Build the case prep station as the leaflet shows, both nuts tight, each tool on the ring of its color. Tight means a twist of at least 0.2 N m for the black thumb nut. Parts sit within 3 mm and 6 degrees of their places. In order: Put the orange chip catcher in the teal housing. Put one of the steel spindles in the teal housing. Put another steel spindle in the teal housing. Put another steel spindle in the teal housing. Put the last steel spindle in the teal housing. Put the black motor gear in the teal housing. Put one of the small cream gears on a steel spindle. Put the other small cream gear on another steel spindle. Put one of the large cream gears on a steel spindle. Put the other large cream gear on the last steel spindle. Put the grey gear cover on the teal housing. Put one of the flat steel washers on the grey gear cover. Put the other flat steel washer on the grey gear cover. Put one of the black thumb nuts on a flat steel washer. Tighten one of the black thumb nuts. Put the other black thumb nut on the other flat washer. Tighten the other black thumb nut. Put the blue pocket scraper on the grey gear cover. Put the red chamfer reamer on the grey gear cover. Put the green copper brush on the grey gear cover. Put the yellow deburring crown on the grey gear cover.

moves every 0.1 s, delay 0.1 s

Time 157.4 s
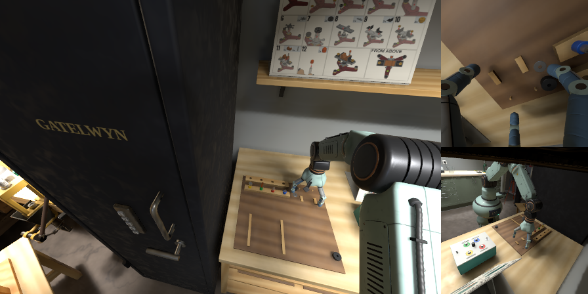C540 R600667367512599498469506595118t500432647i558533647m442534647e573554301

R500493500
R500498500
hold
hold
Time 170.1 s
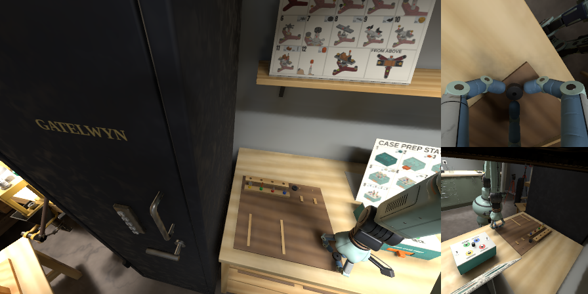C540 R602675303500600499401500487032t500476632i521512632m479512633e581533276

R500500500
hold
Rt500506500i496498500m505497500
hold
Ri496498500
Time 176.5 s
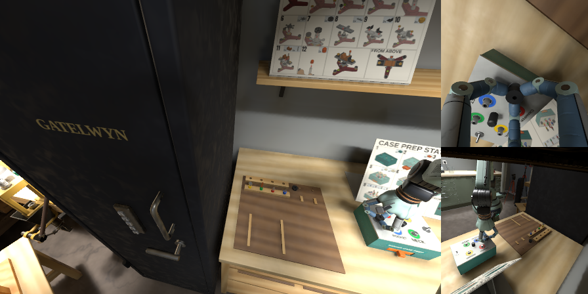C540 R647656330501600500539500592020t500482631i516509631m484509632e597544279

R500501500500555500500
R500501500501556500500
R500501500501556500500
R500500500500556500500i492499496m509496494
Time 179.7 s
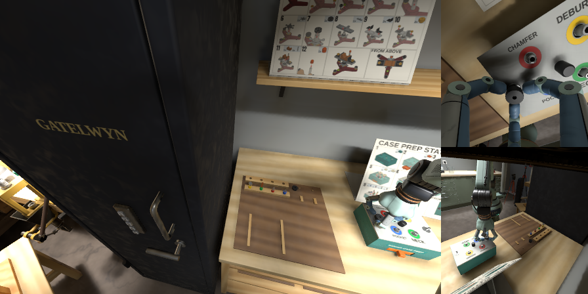C540 R647656330500600500539500408028t500478632i519511632m480511633e597544279

R500500500500444500500t500499501
R500500500500445500500
R500500500500445500500
R500499500500445501500
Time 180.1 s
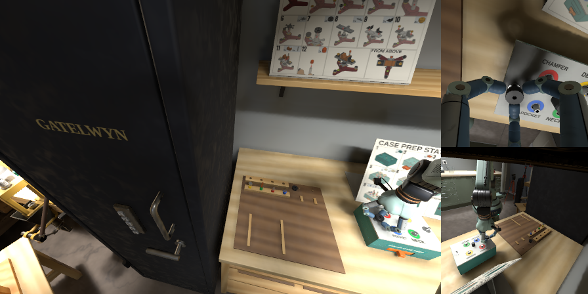C540 R647656330500600500597500477029t500477633i519511632m480511633e597544279

R500499500500444501500
R500500500500445500500
R500500500500445500500
R500500500500444500500
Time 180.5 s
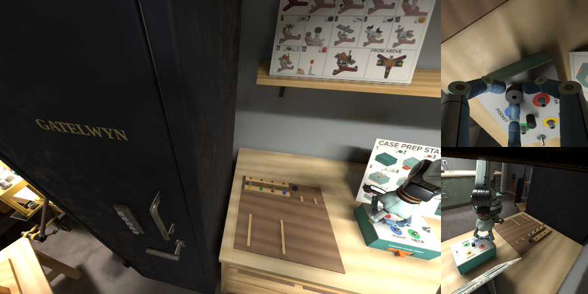C540 R647656330500600500588500547029t500477633i519511632m480511633e597544279

R500500500500444500500
R500500500500444500500
R500500500500445500500
R500500500500445500500
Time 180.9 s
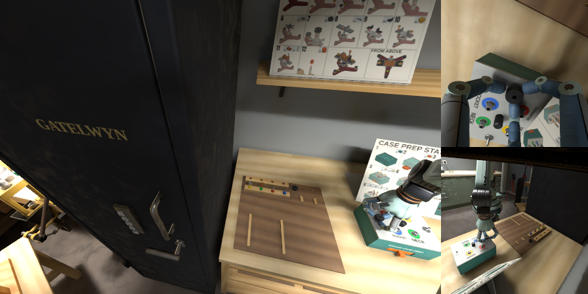C540 R647656330500600500524500597029t500477633i519511632m480511633e597544279

R500500500499445500500
R500500500499445500500
R500500500500444500500
R500500500500445500500
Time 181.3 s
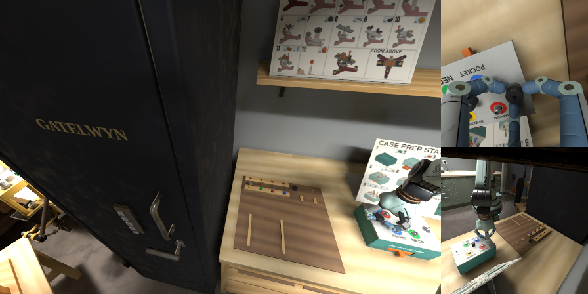C540 R647656330500600500436500577029t500477633i519511632m480511633e597544279

R500500500500445500500
R500500500500445500500
R500500500500445500500
R500500500500445500500
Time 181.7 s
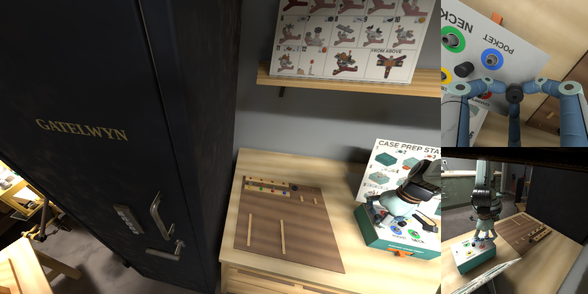C540 R647656330500600500401500516029t500477633i519511632m480511633e597544279

R500500500500449500500
R500500500500468500500
R500500500500488500500
hold
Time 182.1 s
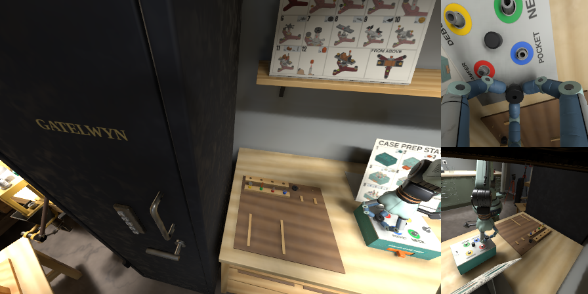C540 R647656330500600500414500448029t500477633i519511632m480511633e597544279

hold
Rt500506500i496498500m504498500
hold
Ri496498500m505498500
Rt500499499i500500499m501500499
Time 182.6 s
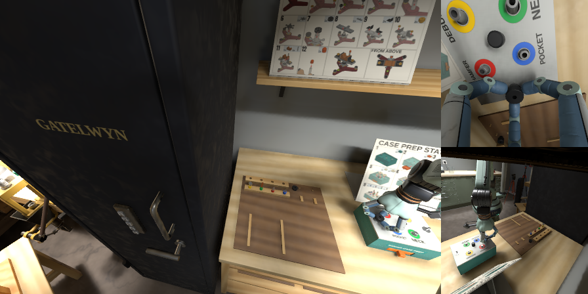C540 R647656330500600500415500448024t500481633i517510633m482510633e597544279

Rt500502498i496498498m504498497
Rt500505496i493496495m507496495
R500500500500504500500t500507496i491495494m509495494
R500499500500523500500i492495495
R500499500500543500500t500505497m508495495
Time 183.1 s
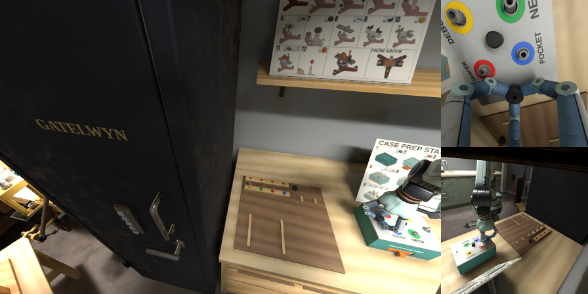C540 R647656330500600500408500461021t500482632i516509632m484509632e597544279

R500499500500553500500
R500499500500555500500
R500499499500556500500
R500499499500556500500
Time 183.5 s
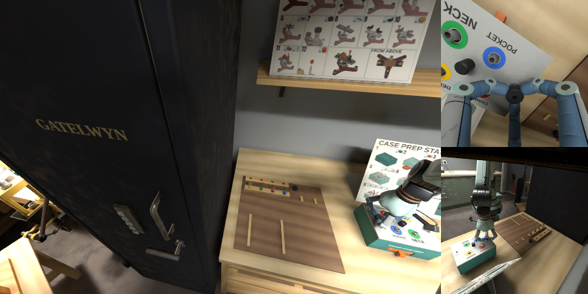C540 R647656330500600500404500530020t500482632i517508632m484509632e597544279

R499499500500555500500
R499499500500555500500
R500499500500556500500
R500499500500555500500
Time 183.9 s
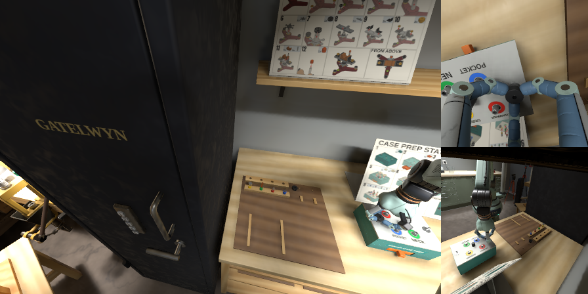C540 R646656330500600500457500590020t500481632i516508632m484509632e597544279

R499499500500555499500
R499499500500556499500
R499499500500556500500
R500499500501556500500
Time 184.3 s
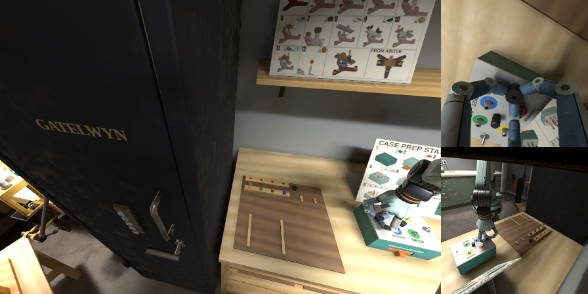C540 R647656330500600500538500593020t500481632i516508632m484509632e596544279

R500499500501555500500
R499499500500555500500
R500499500500555500500
R500499500500556500500
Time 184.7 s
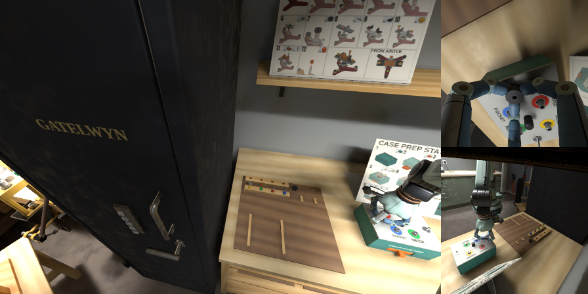C540 R647657330500600500594500535020t500481632i516508632m484509632e597544279

R500499500500556500500
R500499500500555500500
R500499500500556499500
R500499500500556499500
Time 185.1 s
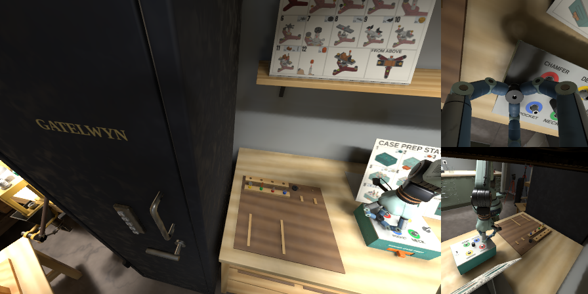C540 R647657330500600500589500454020t500481632i516508632m484509632e597544279

R500499500500555500500
R500499500500555500500
R500499500500555500500
R500499500500555500500
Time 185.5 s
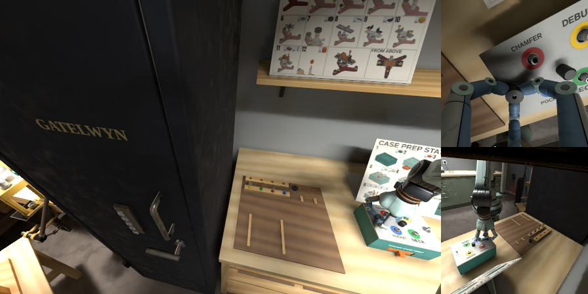C540 R647657330500600500526500404020t500481632i516508632m484509632e597544279

R500499500500555500500
R500499500500552500500
R500499500500533500500
R500499500500512500500i491497494m507495495
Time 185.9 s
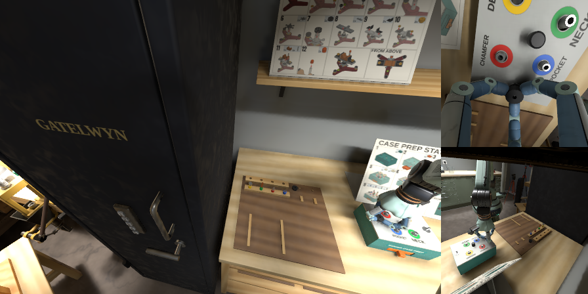C540 R646657330500600500452500412020t500481632i516508632m484509632e597544279

hold
hold
hold
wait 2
R500498500
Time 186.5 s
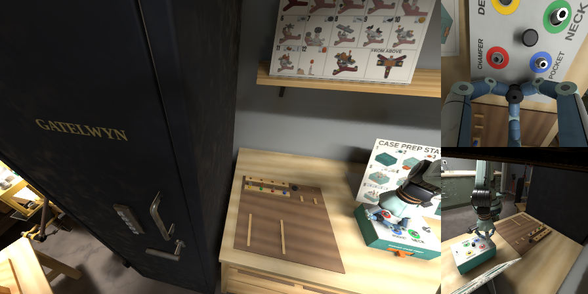C540 R647657330500600500448500414021t500481632i516509632m484509632e597544279

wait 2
Rt500504498i494497496m506497497
Rt500501499i498499499m502499499
Rt500499500i501500500m499500500
Rt500497500i502501500m497501500
Ri502501499
hold
Rt500499500
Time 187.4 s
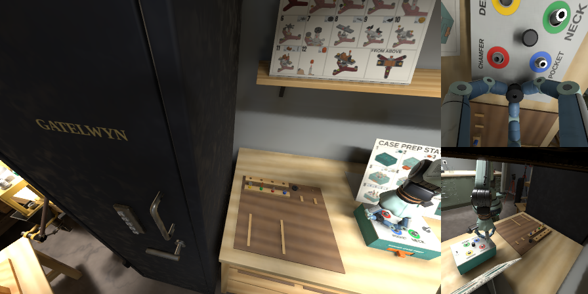C540 R647656330500600500448500414027t500478632i519510631m481510632e597544279

Rt500499500i501501501m499501500
R500500500500496500500
R500500500500477500500i501501501
R500500500500456500500m500501500
R500500500500447500500
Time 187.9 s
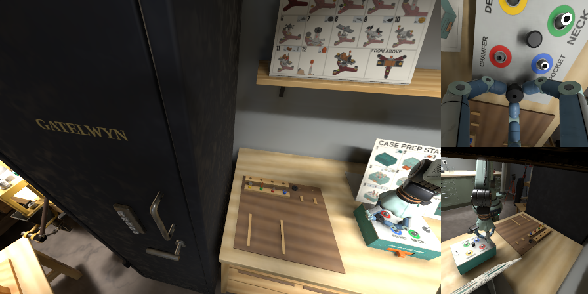C540 R647656330500600500461500408028t500478632i519511632m480511633e597544279

R500500500500445500500
R500500500500445500500
R500500500500444500500
R500500500500445500500
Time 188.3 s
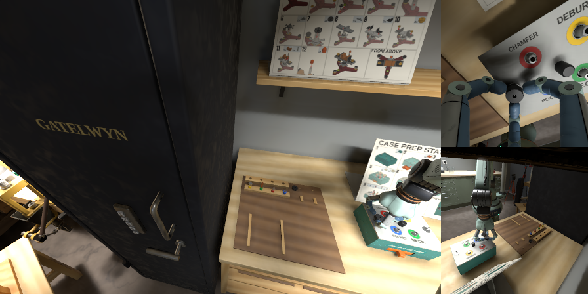C540 R647656330500600500550500413029t500478632i520511632m480511633e597544279

R500500500500445500500
R500500500500445500500
R500500500500445500500
R500500500500445500500
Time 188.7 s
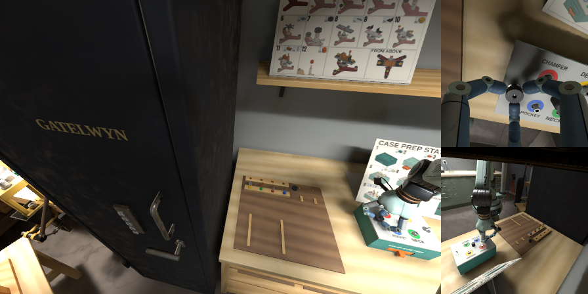C540 R647656330500600500594500467029t500478632i520511632m480511633e597544279

R500500500500444501500
R500500500499445501500
R500500500500445500500
R500500500500445500500
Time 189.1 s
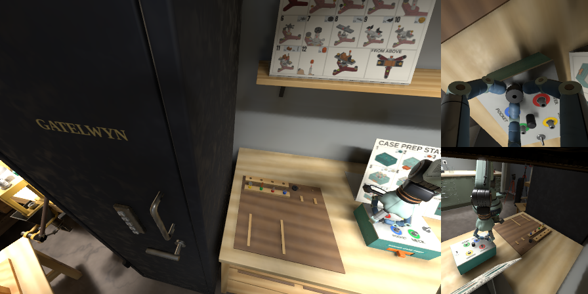C540 R647656330500600500588500548029t500478632i520511632m480511633e597544279

R500500500500445500500
R500500500500444500500
R500500500500445500500
R500500500500445500500
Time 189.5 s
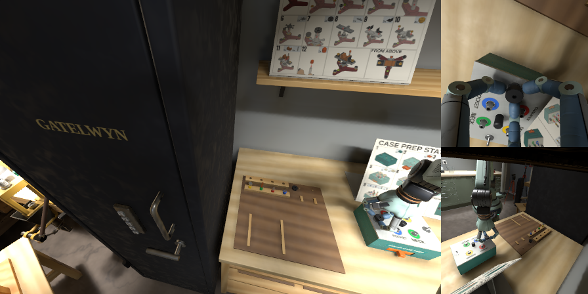C540 R647656330500600500525500597029t500478632i520511632m480511633e597544279

R500500500500445500500
R500500500500445500500
R500500500500445500500
R500500500499444500500
